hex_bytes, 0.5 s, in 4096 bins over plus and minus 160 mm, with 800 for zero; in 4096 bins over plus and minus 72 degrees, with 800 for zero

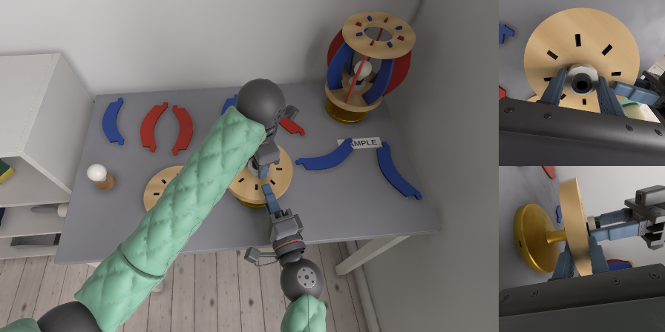R 41 610 285, -32 0 95, 0 -100 0, 22. L 21 583 345, 0 100 0, 39 0 -92, 47. Base. Camera 697, 0 86 51, 100 0 0

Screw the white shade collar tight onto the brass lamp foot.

800800800800800800FFA7FF80A7FF8088079D59D3800800800
